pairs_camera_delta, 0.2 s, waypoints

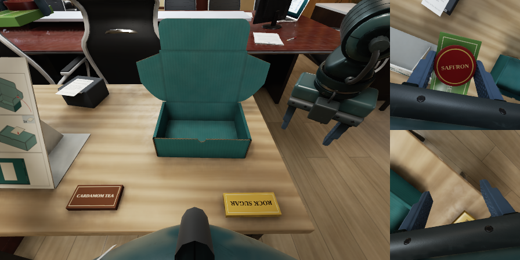R 245 2 370, 12 60 79, 80 41 -44, 74. L -340 -245 338, -6 51 86, 99 -10 12, 57. Base. Head 0 44. Camera 396, 0 -72 -69

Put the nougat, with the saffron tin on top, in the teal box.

R: position x=-14 y=+12 z=-3 rotation rx=-0.5 ry=+3.3 rz=+4.5 | L: position x=+45 y=+15 z=-5 rotation rx=+0.0 ry=+2.9 rz=+2.1 grip=-10 | base forward=+0 left=+0 turn_left=+0.0 | head pan=+0.1 tilt=+0.0
